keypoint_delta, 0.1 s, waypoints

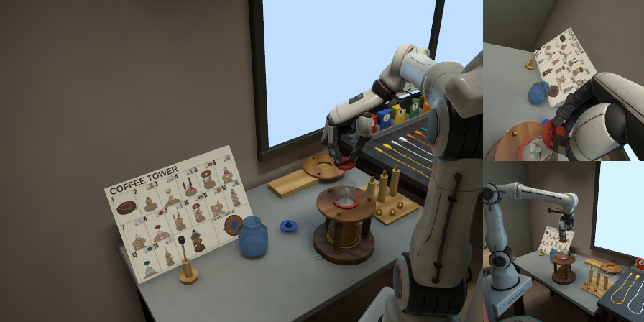R 247 609 996, -2 100 0, -98 -1 20, 12, tips 21 49 176, 34 81 178, 9 82 178, -14 61 79, -31 59 72. Base. Camera 935, -4 52 85, 100 7 0

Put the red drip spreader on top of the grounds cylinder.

R512533505493499501516500496t501512497i498494498m499495498r499500500l501500500 B500500500
